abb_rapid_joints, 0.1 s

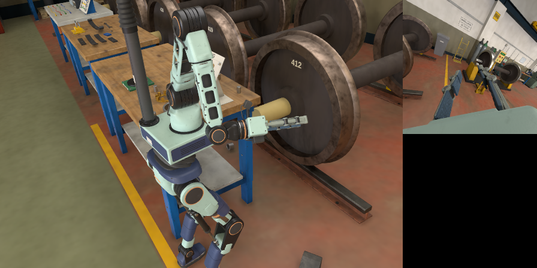R joints 101 25 1 139 102 83 -26, 233 -416 1121, 92 -39 -5, -26 -70 66, 48. Torso joints 374. Base. Camera -520 -1064 1730, 42 72 -55, 83 -55 -9
MoveAbsJ [100.8,24.5,0.8,139.4,101.8,83.2,-25.8], vmax, fine, tool0;
g_MoveTo 48.4;
Set_torso [374.2];
Set_base [0.0,0.0,0.0];

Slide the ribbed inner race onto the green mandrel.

MoveAbsJ [99.4,27.2,3.0,139.2,98.4,85.8,-33.3], vmax, fine, tool0;
Set_base [0.2,0.0,0.0];
